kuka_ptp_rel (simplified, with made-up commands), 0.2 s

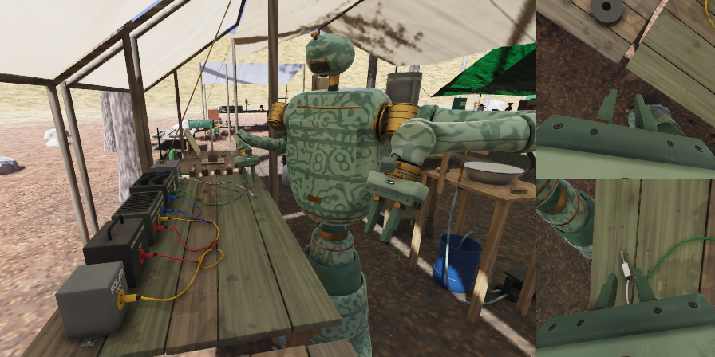R joints -50 17 63 142 129 -130 -35, 113 -389 77, 12 37 -92, 95 -33 -1, 30. L joints 119 86 -115 137 97 -81 63, 395 326 176, 39 -10 -92, -25 -97 0, 31. Torso joints 338. Base. Camera 919 510 447, -69 -67 -29, -70 72 -1

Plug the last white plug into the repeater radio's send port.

R: PTP_REL {A1 -0.23, A2 -0.26, A3 -0.51, A4 0.70, A5 -0.19, A6 -0.11, A7 -0.48}
L: PTP_REL {A1 -0.01, A2 0.10, A3 -0.01, A4 0.05, A5 -0.04, A6 0.02, A7 -0.05}
